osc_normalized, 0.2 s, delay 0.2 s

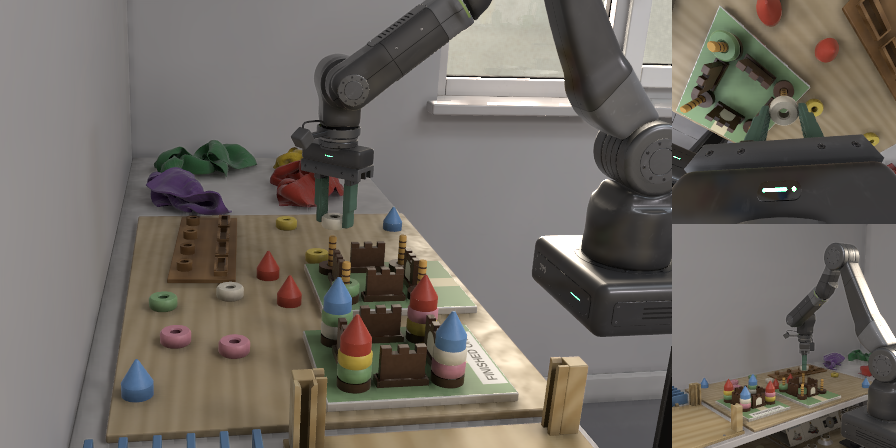R 552 -64 939, 0 0 -100, 71 -71 0, 41. Base. Camera 796 1190 1339, -18 -93 -31, -98 18 4

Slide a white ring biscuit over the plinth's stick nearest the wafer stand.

[-0.001, 0.002, -0.004, 0.001, -0.008, 0.000, 0.30, 0.000, 0.000, 0.000]
